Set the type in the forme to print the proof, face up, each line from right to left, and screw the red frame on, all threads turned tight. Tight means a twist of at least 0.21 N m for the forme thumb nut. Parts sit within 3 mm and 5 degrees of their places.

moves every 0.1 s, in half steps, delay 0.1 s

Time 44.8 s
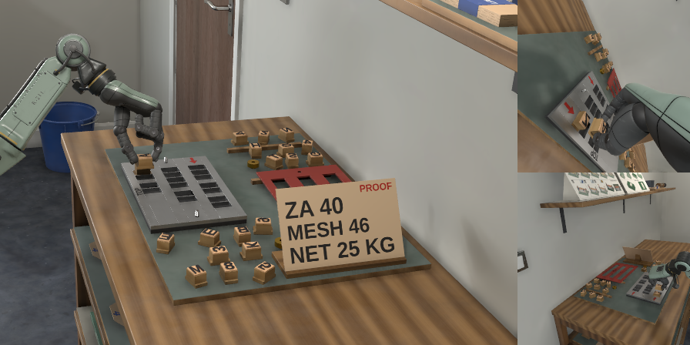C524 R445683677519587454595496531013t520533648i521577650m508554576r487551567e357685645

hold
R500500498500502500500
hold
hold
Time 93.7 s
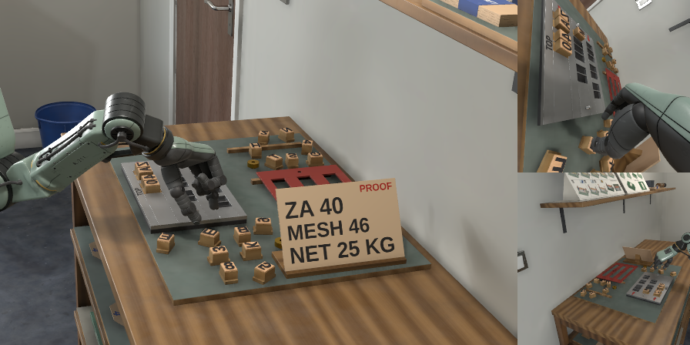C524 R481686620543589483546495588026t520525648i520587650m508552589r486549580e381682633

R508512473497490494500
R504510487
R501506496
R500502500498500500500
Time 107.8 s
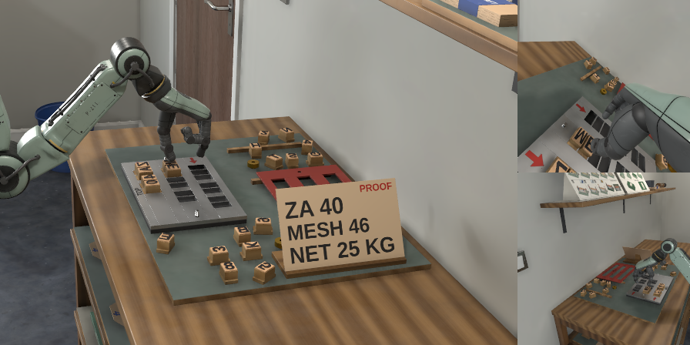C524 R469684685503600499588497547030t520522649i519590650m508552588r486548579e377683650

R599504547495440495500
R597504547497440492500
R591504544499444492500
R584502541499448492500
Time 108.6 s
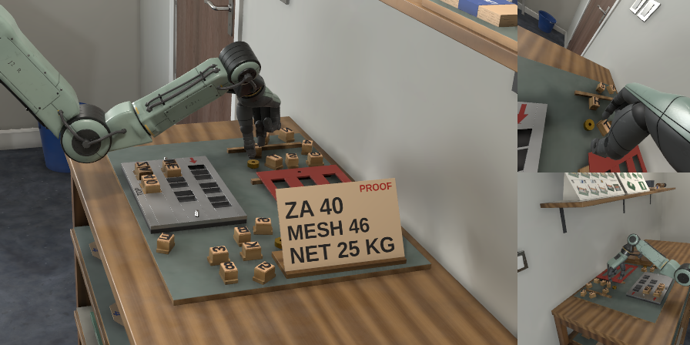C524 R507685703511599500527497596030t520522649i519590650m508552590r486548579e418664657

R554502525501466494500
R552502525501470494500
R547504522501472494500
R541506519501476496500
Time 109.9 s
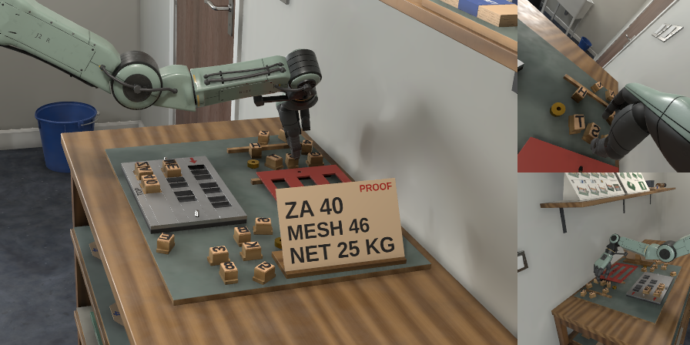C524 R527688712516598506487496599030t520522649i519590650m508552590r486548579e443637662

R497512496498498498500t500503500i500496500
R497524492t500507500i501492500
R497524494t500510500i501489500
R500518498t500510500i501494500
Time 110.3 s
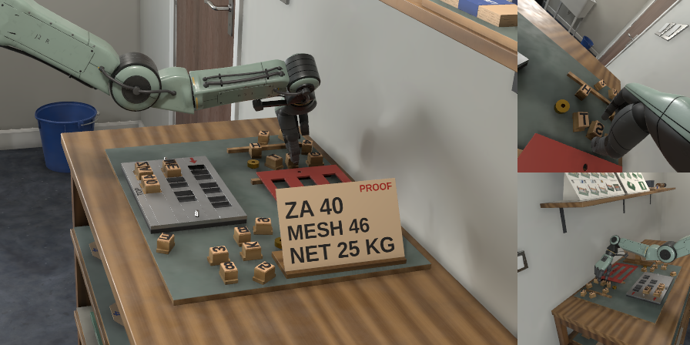C524 R527692711517598506486497599023t520527649i520585650m508552590r486548579e442637662

R500510500t500503500i501494500
R500504500t500503500i500497500
Rt500503499i500494499m500500499
Rt501514496i502486496m500500497r500501497
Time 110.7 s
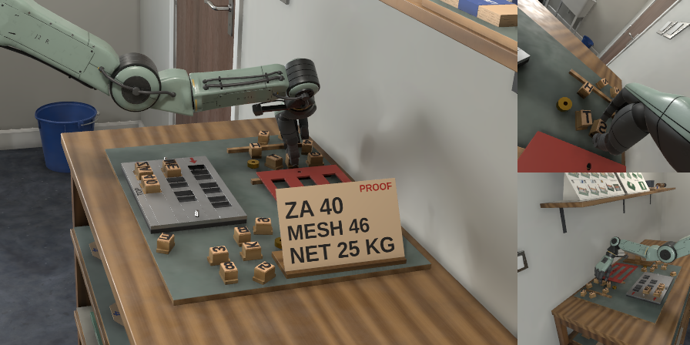C524 R527694711517598506486497599014t520532649i521579651m508552590r486548579e442638662

Rt502521494i503480493m500499496r500500496
Rt502517495i503483494m500500496
R498498500t501516496i502484495m500500496r500500497
R498484500i502485496m500500496r500500497
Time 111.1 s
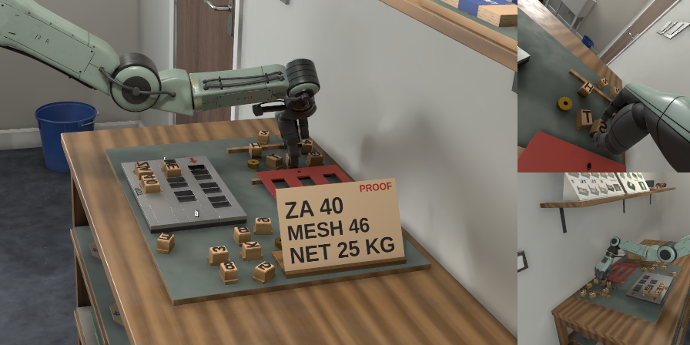C524 R527694711517598506486497599012t520534648i521577650m508552585r486548576e442638662

R498470500t501517496i502484496m500500496r500501497
R491458495500506500500m500500496r500501497
R480456489500512500500t502514497i503485496m500500496r500501497
R469470482500518500500t501512497i502487496m500500496r500501497
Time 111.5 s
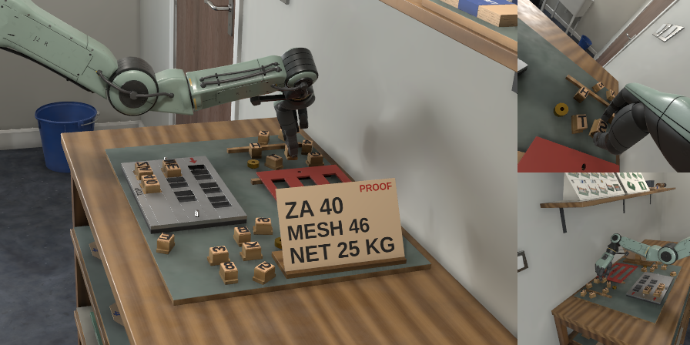C524 R525687711517598505489497599012t519534648i520578650m508552580r486549572e441640662

R463486479500524502500t501510498i501489497m500501497r500501497
R460496477500526502500t501508498i501491498
R458496476500526500500t501507498i501492498m500502499r500501498
R452498472500530500500i501493498r500501499
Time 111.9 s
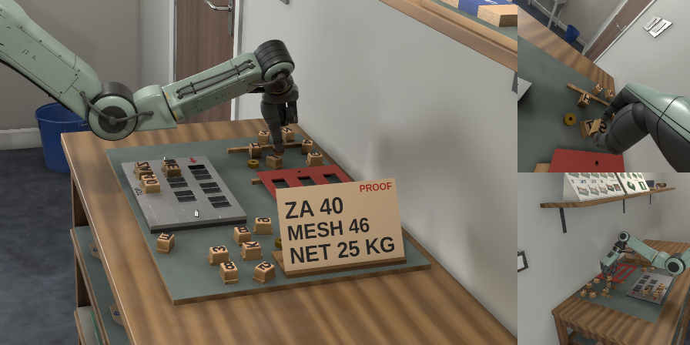C524 R517683706518598502507496600013t519533649i521578650m508553576r486551568e431652659

R445498469500534500500
R443496468498536502500t501509498i501492498
R441496468498538502500t502512497i502488497
R435498465500542500500t501514497i502487497
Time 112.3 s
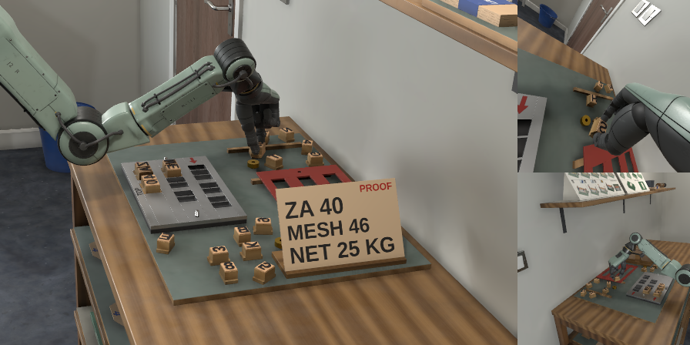C524 R505682699518598497533496594014t520533648i520578650m508554576r486551567e417665656

R428498460500546500500
R419498455498550502500t501513497
R410498450498556502500t501511498i502488497
R408496448498560500500t501509498i501489497
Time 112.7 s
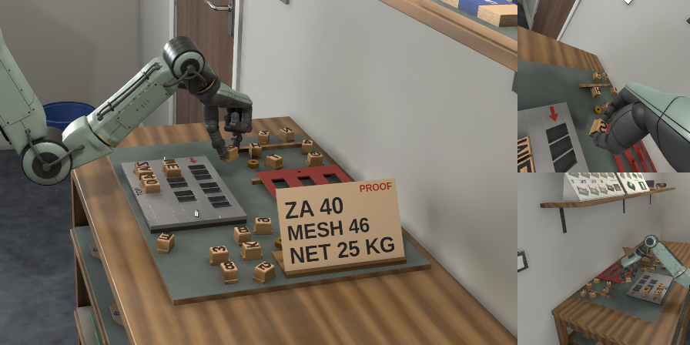C524 R488682689516598492565496576013t520534648i521578650m508554576r486551567e399676654

R410496450498558500500t501508498i501491498
R419498453498554502500t501507498i501492498
R434500461498544502500i501493498
R449504471498534502500t501506499
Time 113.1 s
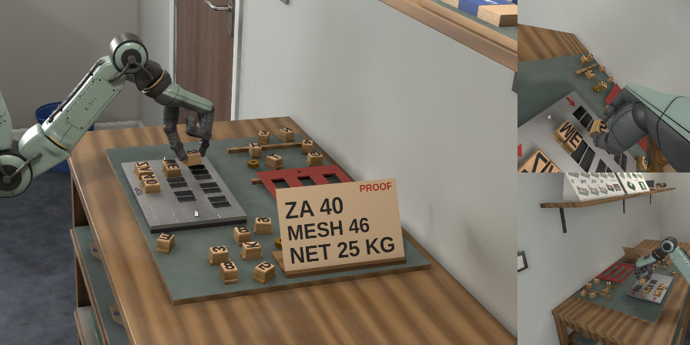C524 R469681678511598487590495543014t520533648i520578650m508554576r486551567e378683651

R471512484498520502500t501508498i501492498
R487514492496510503500t501511498i501490498
R495510497t501512497i502489497
Rt501512497
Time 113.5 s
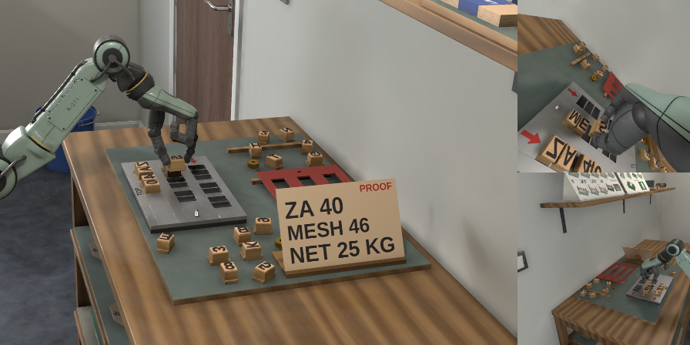C524 R463683675509598484595496530013t520534648i520578650m508554576r486551567e370684650

Rt501510498
Ri501490498
hold
hold
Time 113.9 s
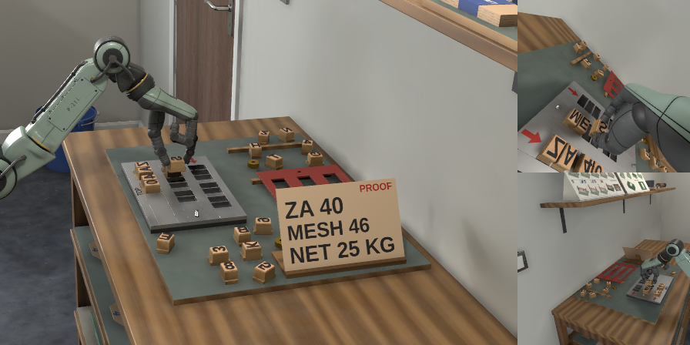C524 R463683675508598484595497530013t520534649i521578650m508554576r486551567e370684650

Rt501509498i502491497
Rt500507499i501492498
Rt501505499i501494499
Rt501507498i501493498r500500501
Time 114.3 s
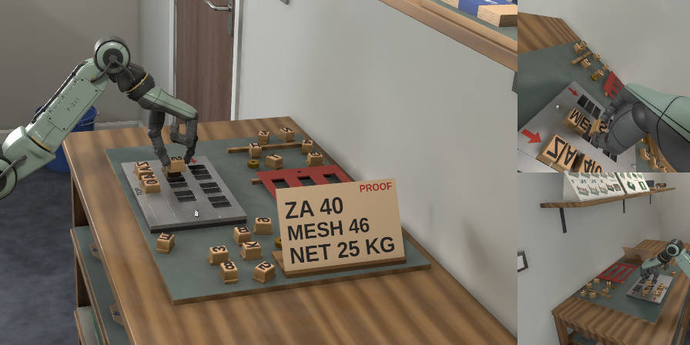C524 R463683675508598484595497530014t520533649i521578650m508554576r486551567e370684650

R500502500
R500512500502500500500t500506498i500494498m500500501
R500520500t501508498i501492498
R500522500502500500500t501513497i502488497
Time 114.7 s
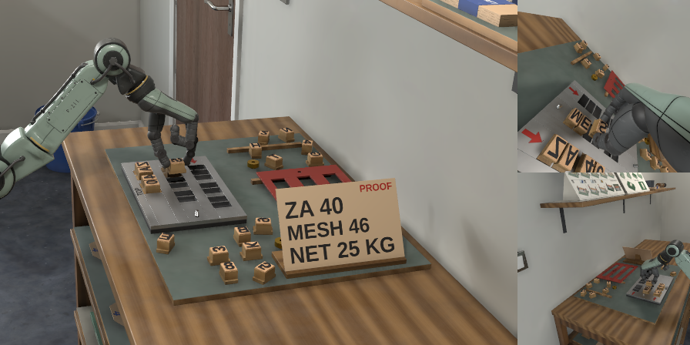C524 R463685675508598484595497530014t520533648i520578650m508554576r486551568e370685649

R500522500t501516496i502484496
R500518500t501517496m500500499r500500499
R500516500t501516496
R500512500t501514497i502485496
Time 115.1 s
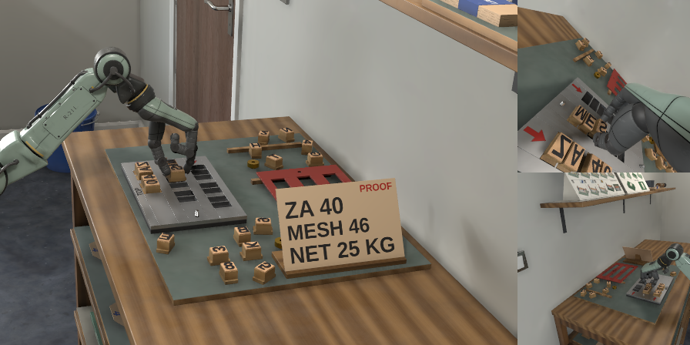C524 R463689675508599485595496530013t520534648i520577650m508554576r486551568e366685648

R498512500t501512497i502488497
R500510500t501511497i502489497
Rt501509498i501491498
Rt501508498i501492498
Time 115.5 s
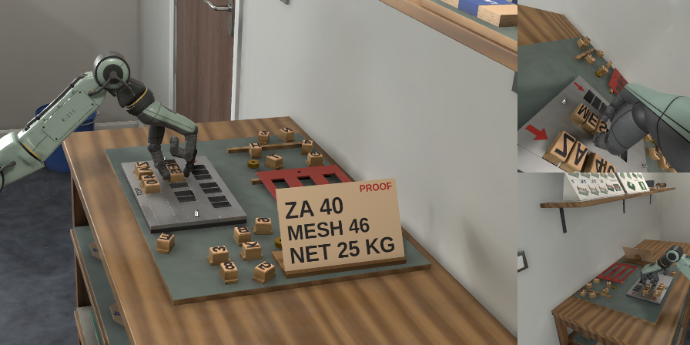C524 R463691675508599485595496530013t520533648i521577650m508554576r486551567e364685648

hold
Rt501505499i501495499
R500502500t500502500i500498500
Rt500499500i500501500
hold
Rt500499500i500501500
Rt500499500
R500498500t500497500i499503500
R500496500t500492500i499507500m500499504r500498504
R502492500t500490500i499510499m500498508r500497507
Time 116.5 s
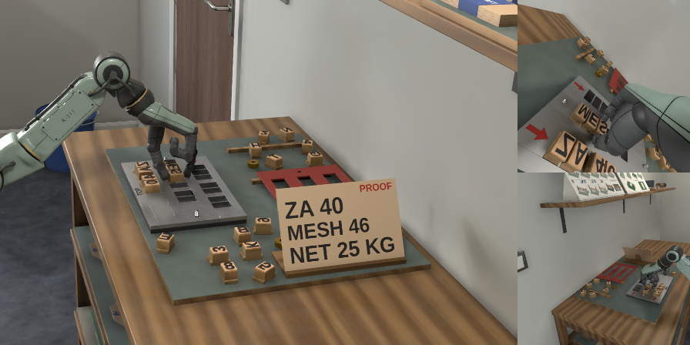C524 R462691675508599485595496530018t519531649i520580651m508554576r486551567e364685647

R502482500t500494500m500498509r500497508
R502474502500498500500m500500507r500499507
R510472511500490500500m499500506r500500505
R522476525502480502500
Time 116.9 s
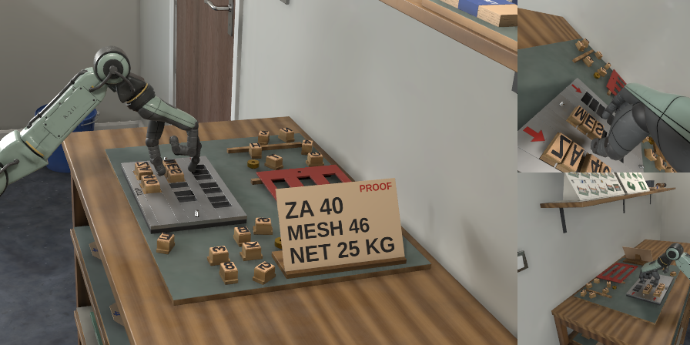C524 R463687675509599485595496530030t519522649i519590650m508552585r486548576e367685648

R536488543505464503500r500500502
R551498560506450503500
R563502572506440503500m500501501
R567502575507436505500
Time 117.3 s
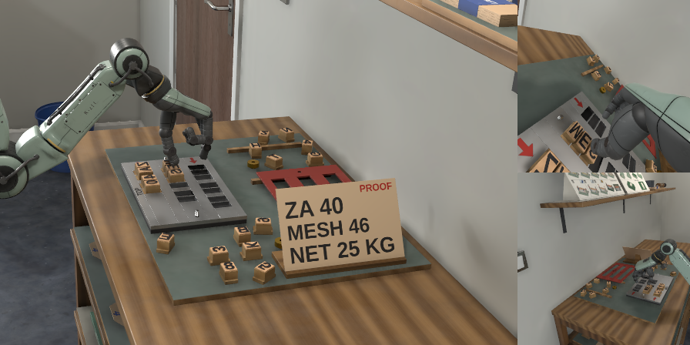C524 R470684684510599490584497554030t519522649i519590650m508552589r486548580e378683651

R565502574507438505500
R562502570507442505500
R558502567507446505500
R553502559505450505500
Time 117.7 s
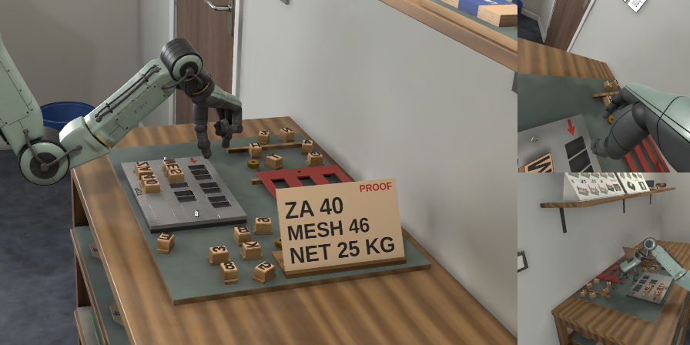C524 R485685700508600498551498586030t519522649i519591650m508552590r486548580e399676656

R550502556505452503500
R546502552503456504500
R541502549503462504500
R539502545503464504500
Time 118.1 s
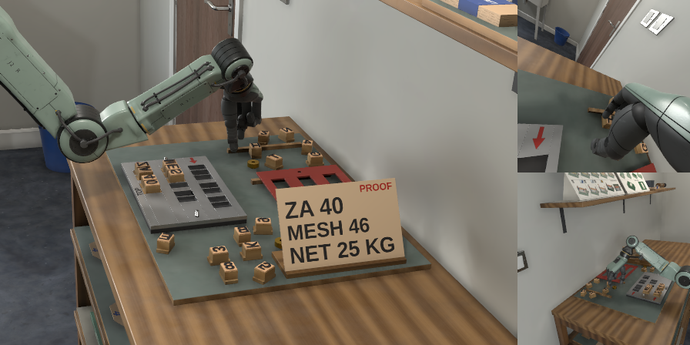C524 R496686713504600502517497599030t519522649i519591650m508552590r486548580e418664661

R536504541501466504500
R532506538500470502500
R522508529502478502500
R512510516502488500500
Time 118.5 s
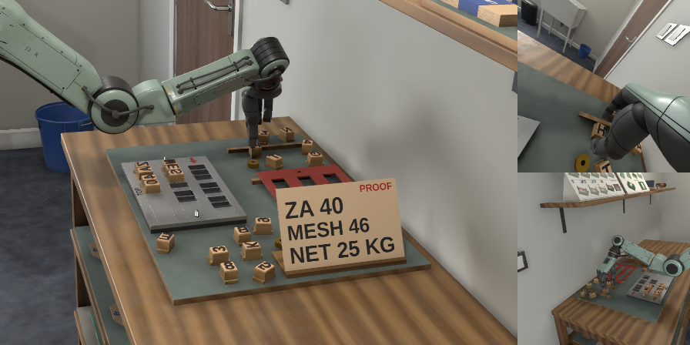C524 R503687722500600503491497600030t519522649i519591650m508552590r486548580e431650667

R505510505
R502506502500498500500
hold
hold
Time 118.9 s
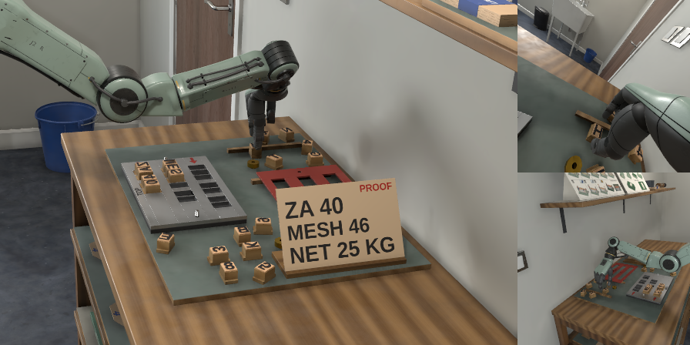C524 R505689725499600504485496599030t519522649i519591650m508552590r486548580e434646668

hold
hold
R500510500500500498500t500502500i500499500
R500522498498500498500t500505500i500495500
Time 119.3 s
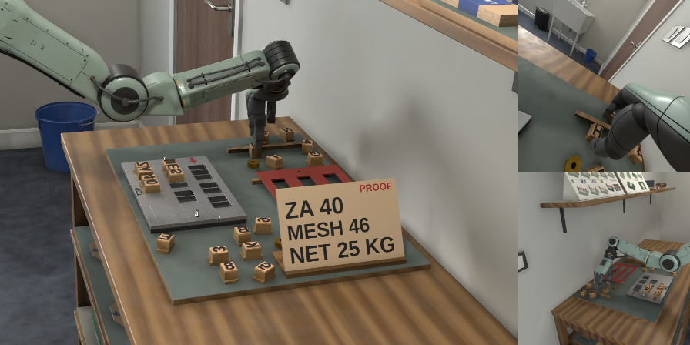C524 R505689725499600504485496599030t519522649i519591650m508552590r486548580e435646668

R500524498t500509500i500492500
R500518500t500511500i501489500
R500510500t500499500i500499500
Rt501507499i501492499m500500498r500500499
